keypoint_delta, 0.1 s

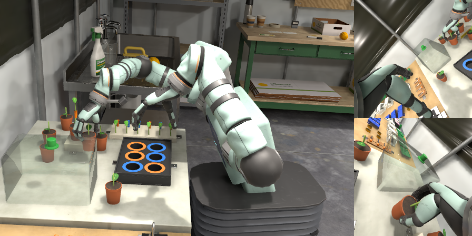R -258 599 1190, -1 100 0, -71 0 -71, 40, tips 13 10 105, 18 63 105, 3 62 105. L -27 426 930, 0 100 0, 99 0 12, 81, tips 13 10 103, 18 -89 104, 3 -90 105. Base. Camera 704, 3 40 92, 100 -7 0

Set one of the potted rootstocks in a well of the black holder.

R543496502486499494517500506t501512499i500493499m500495499 L499500501499501499499501499 B500500500
